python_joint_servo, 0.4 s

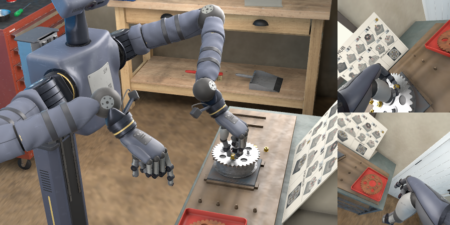R joints 119 81 -101 127 77 -76 48, 460 -323 1102, 0 0 -100, 100 0 0, 56, tips 15 -1 125, 15 95 126, 6 44 74, -10 40 65, -22 39 59. L joints 110 22 -120 107 61 -60 93, 551 39 969, 0 0 -100, -100 8 0, 1, tips 16 -35 124, 16 -58 125, 7 -44 67, -9 -41 58, -21 -40 53. Torso joints 699. Base. Camera 939 -1207 1826, -38 79 -48, 91 42 -4
right.servo_j([2.084, 1.411, -1.765, 2.219, 1.349, -1.324, 0.839])
right.gripper.move(0.056)
right.move_thumb(0.015, -0.001, 0.125)
right.move_index(0.015, 0.095, 0.126)
right.move_middle(0.006, 0.044, 0.074)
right.move_ring(-0.010, 0.040, 0.065)
right.move_little(-0.022, 0.039, 0.059)
left.servo_j([1.918, 0.378, -2.094, 1.864, 1.064, -1.042, 1.628])
left.gripper.move(0.001)
left.move_thumb(0.016, -0.035, 0.124)
left.move_index(0.016, -0.058, 0.125)
left.move_middle(0.007, -0.044, 0.067)
left.move_ring(-0.009, -0.041, 0.058)
left.move_little(-0.021, -0.040, 0.053)
torso.move(0.699)
base.move(0.000, 0.000, 0.000)

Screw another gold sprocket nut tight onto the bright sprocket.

right.servo_j([2.086, 1.411, -1.763, 2.219, 1.351, -1.326, 0.838])
right.move_index(0.015, 0.096, 0.126)
right.move_middle(0.006, 0.044, 0.073)
right.move_ring(-0.010, 0.040, 0.066)
right.move_little(-0.021, 0.038, 0.059)
left.servo_j([1.928, 0.498, -2.131, 1.843, 1.190, -0.671, 1.020])
left.gripper.move(0.000)
left.move_thumb(0.016, -0.047, 0.120)
left.move_index(0.018, -0.046, 0.121)
left.move_middle(0.007, -0.044, 0.064)
left.move_ring(-0.010, -0.042, 0.056)
left.move_little(-0.021, -0.041, 0.052)
torso.move(0.697)
